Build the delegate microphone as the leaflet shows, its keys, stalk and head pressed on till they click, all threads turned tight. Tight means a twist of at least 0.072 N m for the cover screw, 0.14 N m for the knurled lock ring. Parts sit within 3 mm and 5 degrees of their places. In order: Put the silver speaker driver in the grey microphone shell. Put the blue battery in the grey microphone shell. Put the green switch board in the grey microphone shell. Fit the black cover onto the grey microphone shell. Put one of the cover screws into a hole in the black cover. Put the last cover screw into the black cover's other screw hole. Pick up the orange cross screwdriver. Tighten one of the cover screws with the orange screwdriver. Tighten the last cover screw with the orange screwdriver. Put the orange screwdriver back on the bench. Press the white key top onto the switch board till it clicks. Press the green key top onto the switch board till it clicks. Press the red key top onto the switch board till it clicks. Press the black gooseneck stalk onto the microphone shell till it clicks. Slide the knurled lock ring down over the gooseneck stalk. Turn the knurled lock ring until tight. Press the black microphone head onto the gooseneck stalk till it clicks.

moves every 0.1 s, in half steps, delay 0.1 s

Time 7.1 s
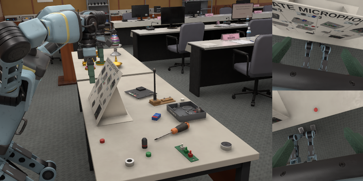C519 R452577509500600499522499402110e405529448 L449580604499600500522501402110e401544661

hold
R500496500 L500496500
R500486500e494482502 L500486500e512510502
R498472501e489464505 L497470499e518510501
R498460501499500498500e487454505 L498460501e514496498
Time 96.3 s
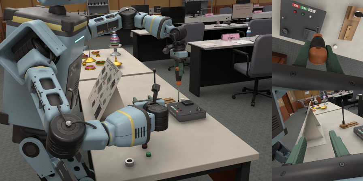C519 R502597501475505597597500525050e452587407 L553602596502600500476500597032e487527632

L500512500498618501500e499518509
L500512500498618501500e499516507
L500512500497618499500
L500512500498614501500
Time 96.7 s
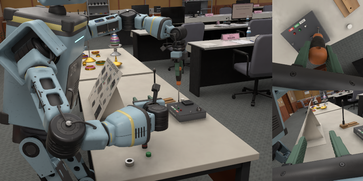C519 R502597501475505597597500525050e452587407 L553602596501600499558500581032e487530633

L500512500498592501500
L497512499500566500500
L497512499498536501500
hold
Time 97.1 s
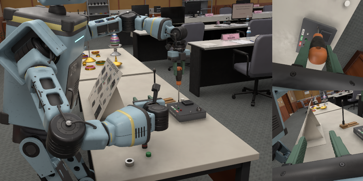C519 R503597501475505597597500525050e452587407 L553602596500600499594500535032e487532634

L500512500498502501500
hold
L500512500498504501500
L500512500498524501500
L501510502498550501500
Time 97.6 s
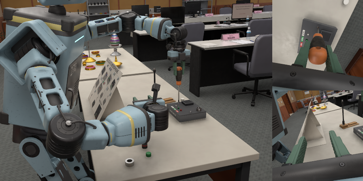C519 R503597501475505597597500525050e452587407 L553602596500600499595500532032e487532634

L501510502498578501500
L502510504498598501500e500506500
L501508502500606500500
L501508502500608500500
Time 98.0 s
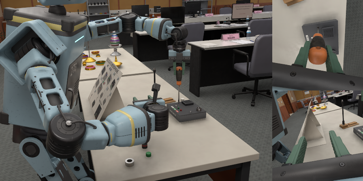C519 R503597501475505597597500525050e452587407 L553602596499600498598501481032e487533634

L501508502500608500500
L501508502500608500500
L500508500499608498500
L500508500500604500500
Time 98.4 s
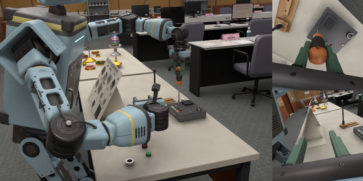C519 R503597501475505597597500525050e452587407 L553602596498600499555501417032e488535634

L500508500500584500500
L500508500500558500500e500500500
L500508500500530500500
hold
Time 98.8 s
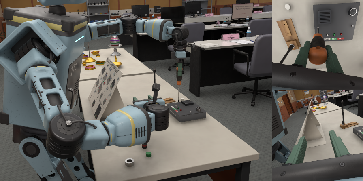C519 R503597501475505597597500525050e452587407 L553602596498600500498500400032e488536634

L500508500500502500500
hold
hold
L501504502500494500500
L501500502500482500500
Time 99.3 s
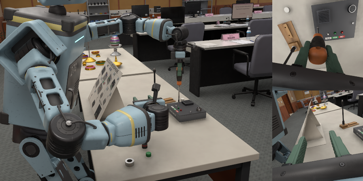C519 R503597501475505597597500525050e452587407 L553602596498600501493501400032e488536633

L501494502500462500500
L503490501500442500500
L501492502500416500500
L498498501498396501500
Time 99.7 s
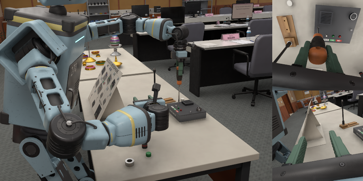C519 R503597501475505597597500525050e452587407 L553601596498600500520501402032e488535634

L499500503498388501500e495490504
L499500503498386501500
L498498501500386500500
L496502502500386500500
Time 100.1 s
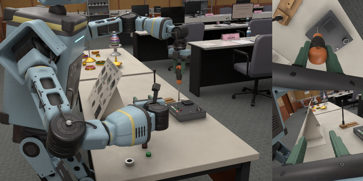C519 R503597501475505597597500525050e452587407 L553601597498600498584500446032e487533634

L496500502498386501500e496490506
L498500501498386501500
L497500499498386501500
L497500497499386503500e499486498
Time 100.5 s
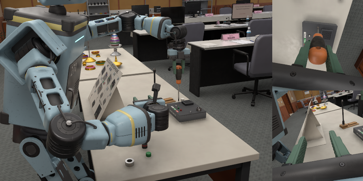C519 R503597501475505597597500525050e452587407 L553601597500600497596501527032e486532636

L497500499501386502500
L499500498500384500500
L499500498500384500500
L499500498498386501500e501484491
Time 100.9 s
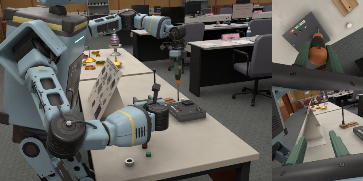C519 R503597501475505597597500525050e452587407 L552601596502600498543501590032e486529635

L501500497498386501500
L501498497500386500500
L499502498501386502500
L501500497498386501500
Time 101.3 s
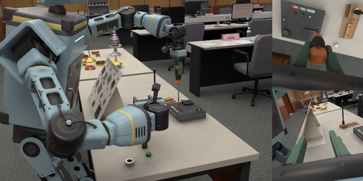C519 R503597501475505597597500525050e452587407 L552601596502600500461501592032e486526633

L502500499498384501500e505484485
L503500501498386501500
L502500499500388500500e505500491
L503500501500398500500
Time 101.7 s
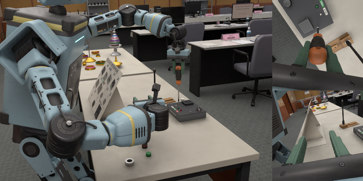C519 R503597501475505597597500525050e452587407 L553601596501600501405501532032e487523631

L503508501498432501500
L500514500
L500512500500524500500
L500510500502566499500
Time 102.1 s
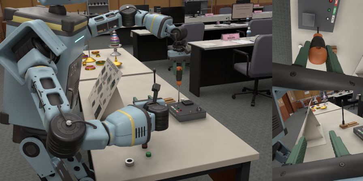C519 R503597501475505597597500525050e452587407 L553602596500600502402500482032e488524630

L500508500500594500500
L500508500500608500500
L498508501500612500500
L498508501499612498500
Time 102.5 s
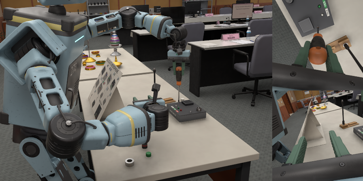C519 R503597501475505597597500525050e452587407 L553602596501600502409500541032e487527631

L499508503499612498500
L501508502500612500500
L501508502500614500500e500510504
L501508502500614500500
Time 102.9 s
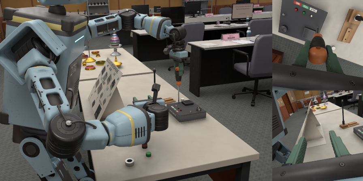C519 R503597501475505597597500525050e452587407 L553602596502600500467501595032e487530634

L500508500500612500500
L500508500501612497500
L501508502499612498500
L501508502500612500500
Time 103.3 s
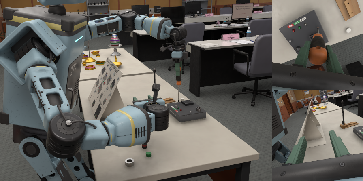C519 R503597501475505597597500525050e452587407 L553602596501600499547501588032e487532635

L501508502500614500500
L501508502500614500500e502508499
L501508502500612500500e502506499
L502508499502612499500e503508497
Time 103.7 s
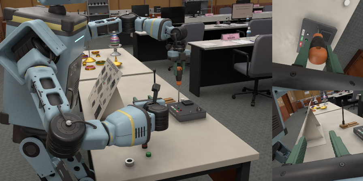C519 R503597501475505597597500525050e452587407 L553602596499600497597501526032e487534635

L502508499502614499500e503510497
L503508501500614500500e501510497
L501508502499612498500e502510499
L500508500499612498500
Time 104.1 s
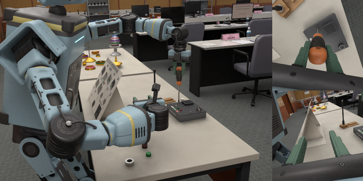C519 R503597501475505597597500525050e452587407 L553602596498600498585501447032e488535634

L502508499502614499500
L502508499502610499500
L502508499500586500500
L501508502499560498500
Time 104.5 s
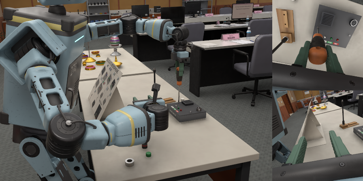C519 R503597501475505597597500525050e452587407 L553602596497600500521501402032e488537633

L500508500499532498500
hold
L502508499500504500500
hold
